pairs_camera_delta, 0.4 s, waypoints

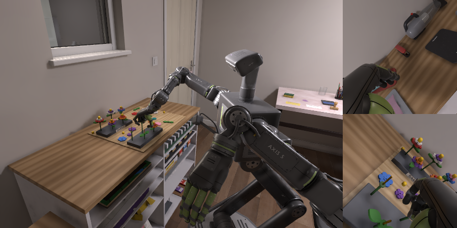R -161 76 1165, -3 90 44, -93 -18 31, 29, tips 15 16 107, 16 78 107, 6 43 74, -10 40 66, -21 39 59. L 72 219 507, -1 92 39, 70 -27 66, 96, tips 15 12 123, 21 -106 124, 4 -106 125, -13 -107 122, -28 -104 102. Base. Camera 637, 1 -92 -40

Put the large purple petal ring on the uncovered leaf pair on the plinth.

R: position x=-21 y=-51 z=+13 rotation rx=-0.3 ry=-19.8 rz=-8.7 grip=+1 thumb thumb_x=+0 thumb_y=+0 thumb_z=-1 index index_x=+0 index_y=+1 index_z=+0 middle middle_x=-1 middle_y=+0 middle_z=+0 ring ring_x=+0 ring_y=+0 ring_z=+0 little little_x=+0 little_y=+0 little_z=+0 | L: position x=+0 y=-1 z=+1 rotation rx=-0.1 ry=+0.0 rz=+0.0 | base forward=+0 left=+0 turn_left=+0.0
